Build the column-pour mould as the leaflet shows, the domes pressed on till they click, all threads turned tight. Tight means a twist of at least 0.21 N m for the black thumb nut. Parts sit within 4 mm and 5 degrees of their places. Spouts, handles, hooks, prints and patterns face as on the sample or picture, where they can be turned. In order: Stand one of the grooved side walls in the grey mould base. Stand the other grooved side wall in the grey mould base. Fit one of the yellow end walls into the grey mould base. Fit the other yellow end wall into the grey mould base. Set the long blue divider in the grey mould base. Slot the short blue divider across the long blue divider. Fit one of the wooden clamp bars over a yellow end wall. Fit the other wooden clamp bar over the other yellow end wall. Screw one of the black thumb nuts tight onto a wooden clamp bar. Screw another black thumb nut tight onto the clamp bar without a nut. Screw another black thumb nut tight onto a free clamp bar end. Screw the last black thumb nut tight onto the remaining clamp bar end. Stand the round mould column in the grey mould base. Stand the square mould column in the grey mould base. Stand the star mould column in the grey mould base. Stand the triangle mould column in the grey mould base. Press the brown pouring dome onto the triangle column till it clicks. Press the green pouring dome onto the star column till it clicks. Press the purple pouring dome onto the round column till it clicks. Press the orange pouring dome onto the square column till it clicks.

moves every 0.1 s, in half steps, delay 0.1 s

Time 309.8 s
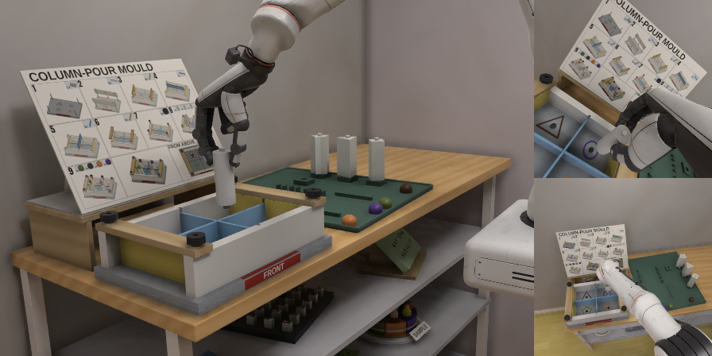C513 R473557548501600500422500562031t522540676i533594678m509591677r485561580l469560572e592449502

R498540487
R502530496
R504520499
R504508502
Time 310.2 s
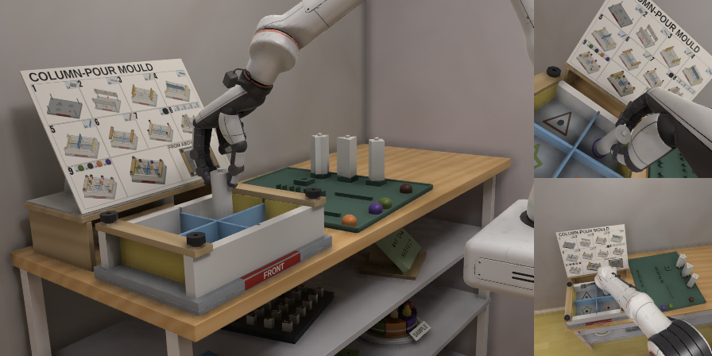C513 R473565546500600500422501562031t522540676i533594678m509591677r485561580l469560572e589450503

hold
R503498500
hold
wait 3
R507496503
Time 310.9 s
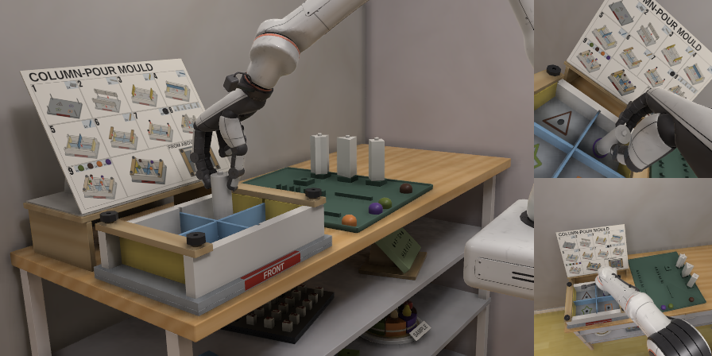C513 R473566546500600500422500562031t522540676i533594678m509591677r485561580l469560572e588450503

hold
hold
hold
R503500500
R504504502498500501500
